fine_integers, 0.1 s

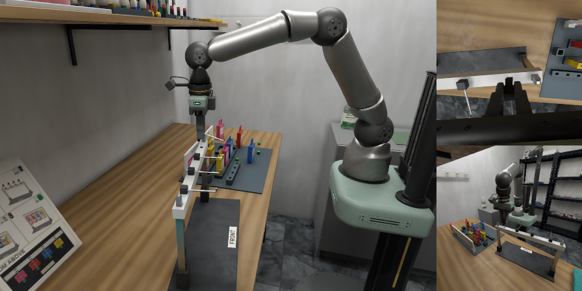R 565 228 279, -1 0 -100, 18 -98 0, 15. Base. Camera 306 994 573, 24 -89 -38, -96 -26 1
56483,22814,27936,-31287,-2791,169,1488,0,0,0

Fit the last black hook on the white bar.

56504,22825,27835,-31360,-2797,452,0,2,7,0
